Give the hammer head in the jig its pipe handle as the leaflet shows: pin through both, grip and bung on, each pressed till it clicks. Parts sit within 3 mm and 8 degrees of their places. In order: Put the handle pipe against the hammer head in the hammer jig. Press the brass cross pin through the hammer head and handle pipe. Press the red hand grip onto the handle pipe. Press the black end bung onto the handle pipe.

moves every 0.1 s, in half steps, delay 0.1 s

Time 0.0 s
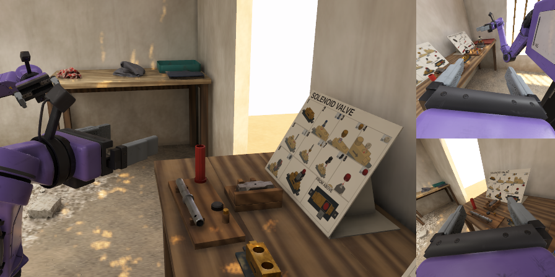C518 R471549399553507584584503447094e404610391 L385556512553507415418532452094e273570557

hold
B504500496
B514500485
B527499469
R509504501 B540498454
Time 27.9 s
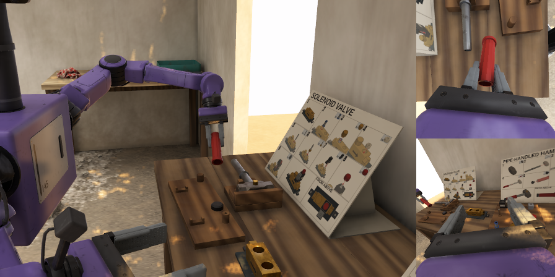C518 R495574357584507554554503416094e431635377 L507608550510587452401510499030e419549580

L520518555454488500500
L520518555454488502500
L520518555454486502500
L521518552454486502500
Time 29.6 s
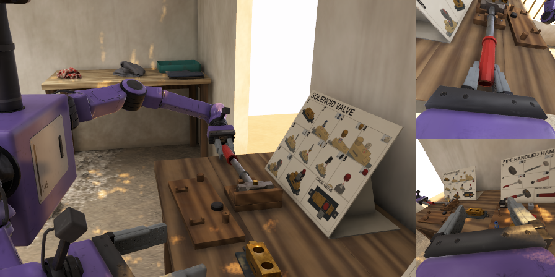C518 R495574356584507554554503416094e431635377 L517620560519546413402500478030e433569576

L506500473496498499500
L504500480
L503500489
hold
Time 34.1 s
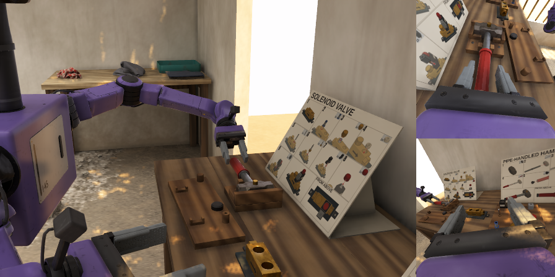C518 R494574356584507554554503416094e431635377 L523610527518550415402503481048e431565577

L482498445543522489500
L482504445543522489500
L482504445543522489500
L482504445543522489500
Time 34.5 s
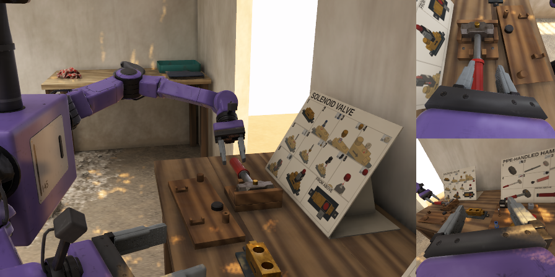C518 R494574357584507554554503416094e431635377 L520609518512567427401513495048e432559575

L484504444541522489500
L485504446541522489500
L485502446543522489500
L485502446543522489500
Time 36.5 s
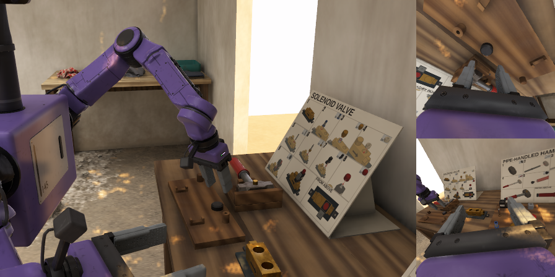C518 R494574356584507554554503416094e431635377 L509609476526594522427504568048e448524526

L498498486510504497500
hold
hold
hold
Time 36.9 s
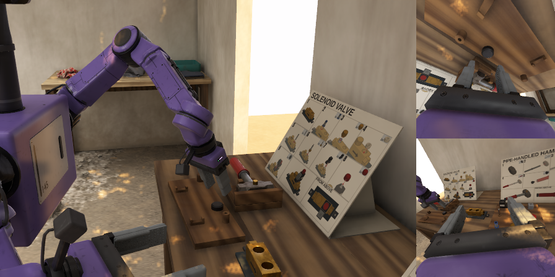C518 R494574356584507554554503416094e431635377 L508609474528592527429500571048e449524521

L499528503500502500500
L499554503
L499570503501502502500
L498566501
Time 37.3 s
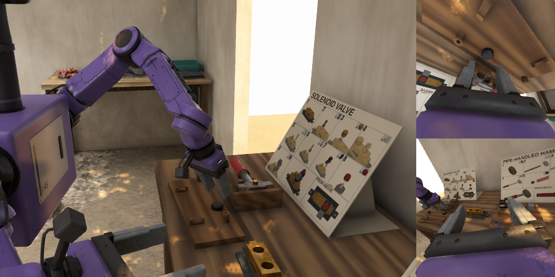C518 R494574356584507554554503416094e431635377 L508612474528592527430500571048e450525521

L498544501
hold
hold
L500502500500500500460
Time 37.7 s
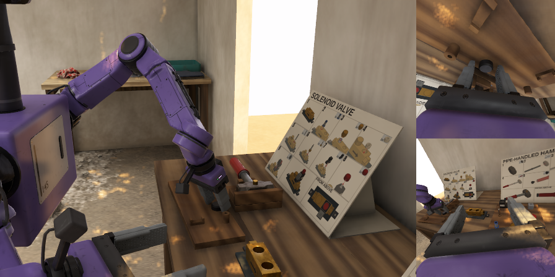C518 R495574356584507554554503416094e431635377 L508621474528592528430500571048e453529520

L500500500500500500460
L500500500500500500460
L500500500500500500490
L500498500500500500490
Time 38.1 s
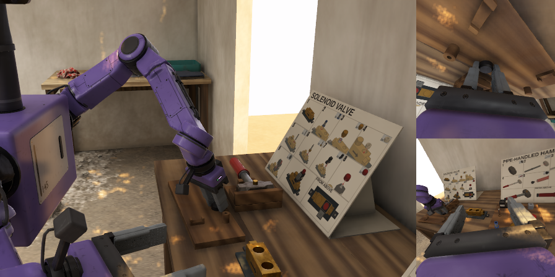C518 R494574356584507554554503416094e431635377 L508621474528592528430500571031e453529520

L500500500500500500490
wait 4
L499466503
L501436508496498501500
L501428529484492503500
L502444552473486507500
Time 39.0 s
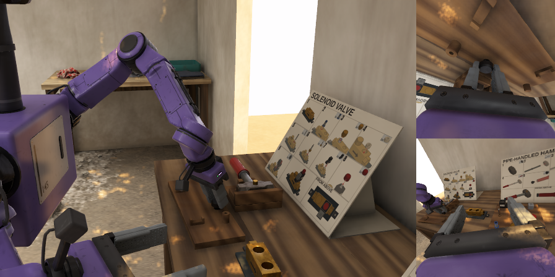C518 R495574356584507554554503416094e431635377 L508617474528592527430500571030e451527521

L504470572464482512500
L505488580460480513500
L505500582458478513500
L503502583457478511500
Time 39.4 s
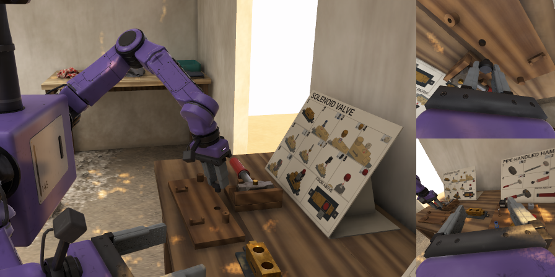C518 R494574357584507554554503416094e431635377 L509610484521597512424508564030e447527538

L503504583457478511500
L505502582458478513500e457546596
L505502582458480513500e456548585
L507500582457480511500
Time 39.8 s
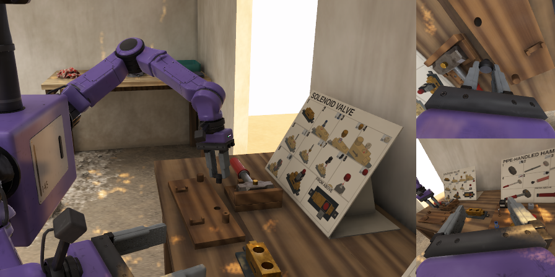C518 R494574356584507554554503416094e431635377 L509610496514599493416516552030e441535557

L505502582457478511500
L507500582457478511500
L507500582458478513500
L507498582458480513500
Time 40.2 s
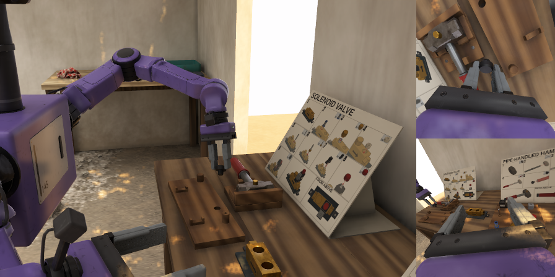C518 R494574356584507554554503416094e431635377 L511610511509594467409521535030e433543569

L507498582458480513500
L508498584457480511500
L508498584457478511500
L508496584457478511500
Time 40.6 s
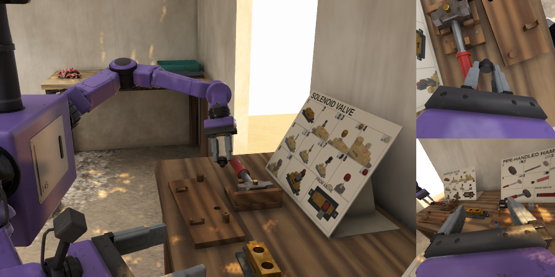C518 R494574356584507554554503416094e431635377 L512610525507584446404520519030e428552576

L510496583457478511500
L510496583457478511500
L510496585457478511500
L510494585457478511500
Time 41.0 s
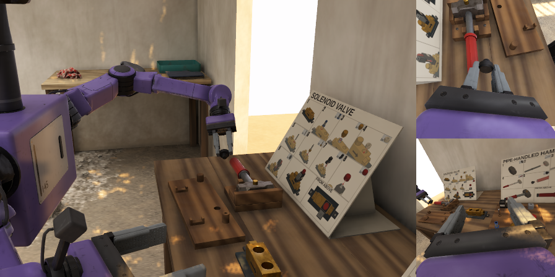C518 R494574357584507554554503416094e431635377 L514609539510569428401515502030e426558579

L510494585457480511500
L512500578459480511500
L517522547463482510500
L521544512469484508500
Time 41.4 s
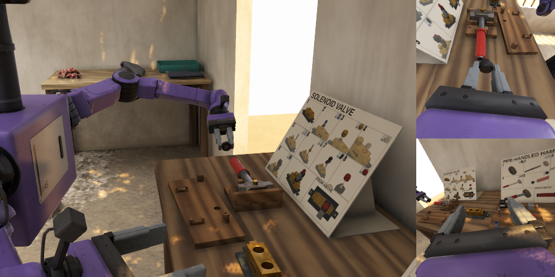C518 R494574357584507554554503416094e431635377 L516609553515551415401507487030e428564578

L521552472479490507500
L520548450
L513530454
L506514473500498500500
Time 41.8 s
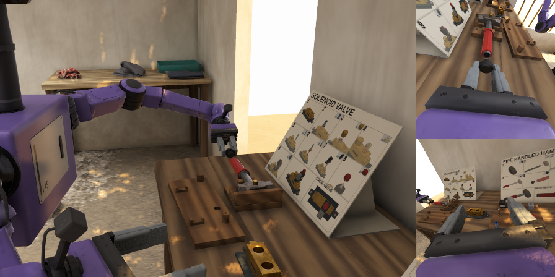C518 R495574357584507554554503416094e431635377 L519616552519539410402500480030e433569576

hold
hold
hold
hold
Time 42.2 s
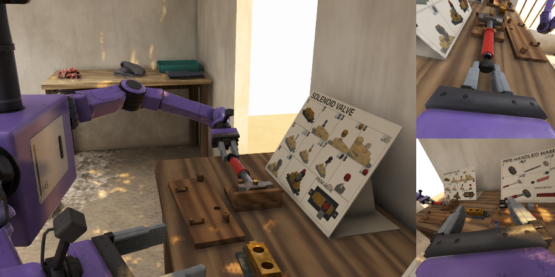C518 R494574357584507554554503416094e431635377 L520618549519539410402500479030e433570576

L501500491
L503500482
L503500476
L504498473
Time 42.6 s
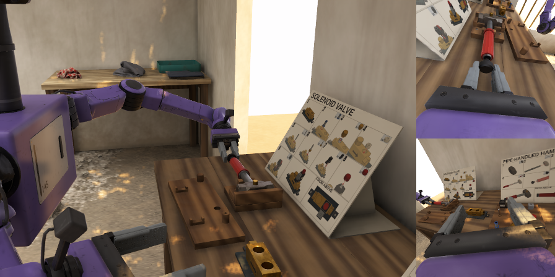C518 R494574357584507554554503416094e431635377 L520618547519539410402500479030e433570576

L505498469
L507500468
L507500464
L506500460500500500500
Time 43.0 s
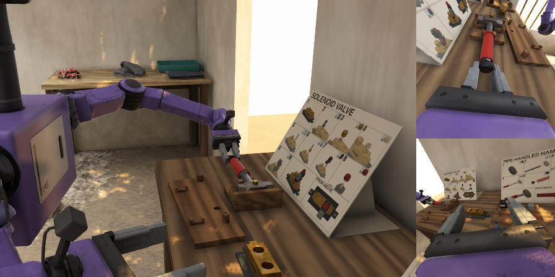C518 R494574357584507554554503416094e431635377 L521618543520539410402500479030e432569577

L506500465
R500502494 L506500467
hold
L506498473
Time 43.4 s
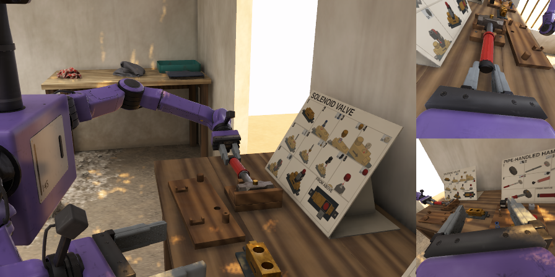C518 R494574357584507554554502416094e431635377 L521618542520539410403500478030e431569577

R502504493
hold
L503500482
L499500498
L498500507
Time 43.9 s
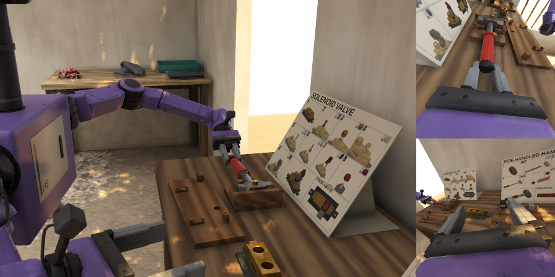C518 R494574357584507554554502416094e431635377 L521618542520540410402500478030e432569577

R503502497 L496500508
hold
R501498504 L496500506
L496500508
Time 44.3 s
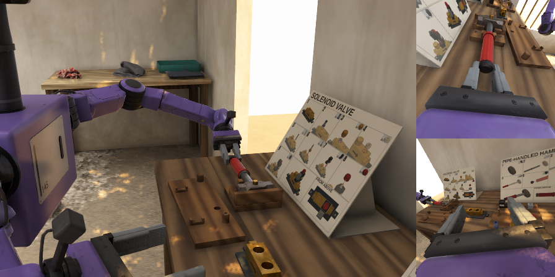C518 R494574356584507554554503416094e430635377 L521618542520539410402500479030e432569577

R501500502
hold
hold
L497498505
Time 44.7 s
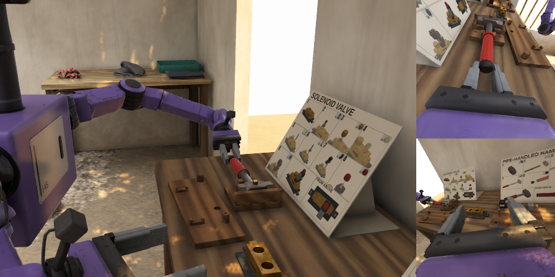C518 R495574356584507554554503416094e431635377 L521618542520539410402500479030e432569577

L497498505500498500520
R498498501 L499498504
R497498499 L501500502500500500500
hold
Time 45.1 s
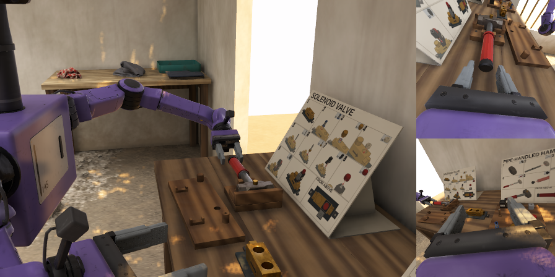C518 R495574357584507554554503416094e431635377 L520618543520539410403500478050e431569577

L500498500500502500520
L496484520502500499500
L490464541503500501515
R498500501 L487438552509500501500
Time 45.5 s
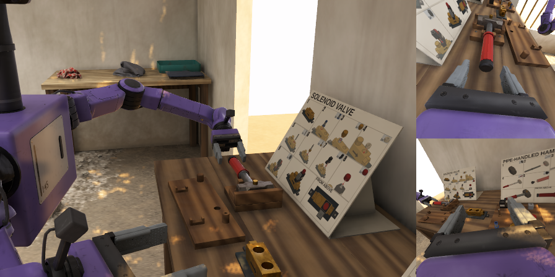C518 R495574356584507554554503416094e431635377 L521617543520539410402500478070e431569577

L487418550513500502509
L489416539516500503500
L491428530514500504500
L495452518
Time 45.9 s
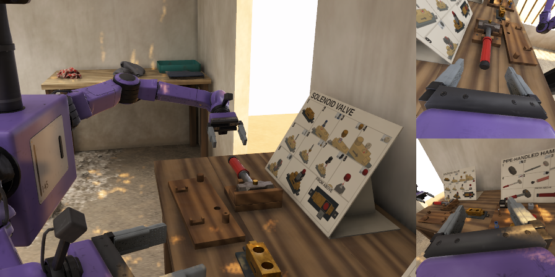C518 R494574356584507554554503416094e431635377 L518604552520546413402500478094e428564579

hold
hold
hold
hold
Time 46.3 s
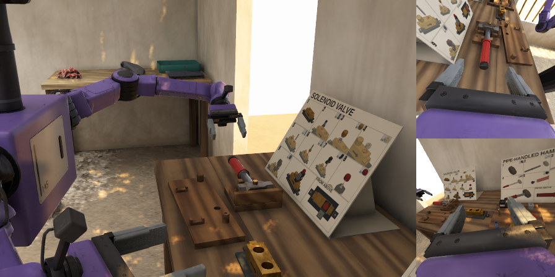C518 R494574357584507554554503416094e431635377 L518600554519548415402500478094e428562579

hold
hold
hold
hold
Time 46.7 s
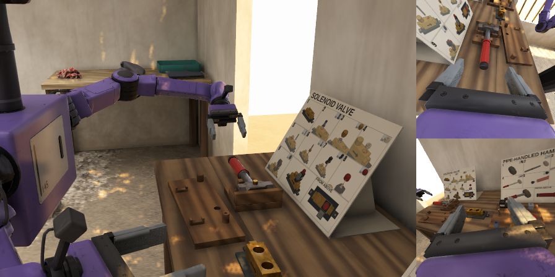C518 R494574357584507554554503416094e431635377 L518600554519548414402500478094e428562579

hold
hold
